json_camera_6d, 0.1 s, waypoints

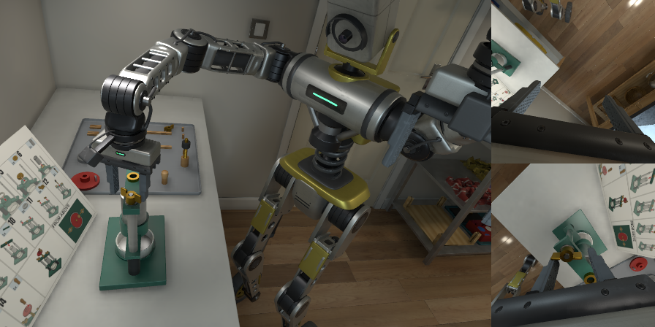R -235 55 674, -16 80 58, -97 -25 6, 52. L 225 22 389, -17 80 57, 67 52 -53, 110. Base. Camera 739, 17 -80 -57
{"right": {"position": [-0.235, 0.055, 0.674], "rotation": [-0.193, 0.546, -0.815, -0.967, -0.245, 0.064], "gripper": 0.052}, "left": {"position": [0.225, 0.022, 0.389], "rotation": [0.720, -0.299, 0.626, 0.674, 0.517, -0.529], "gripper": 0.110}, "base": [0.000, 0.000, 0.000]}

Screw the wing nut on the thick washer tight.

{"right": {"position": [-0.237, 0.064, 0.661], "rotation": [-0.216, 0.540, -0.814, -0.962, -0.260, 0.084], "gripper": 0.052}, "left": {"position": [0.224, 0.023, 0.389], "rotation": [0.721, -0.299, 0.626, 0.673, 0.517, -0.528], "gripper": 0.110}, "base": [-0.001, 0.000, 0.000]}
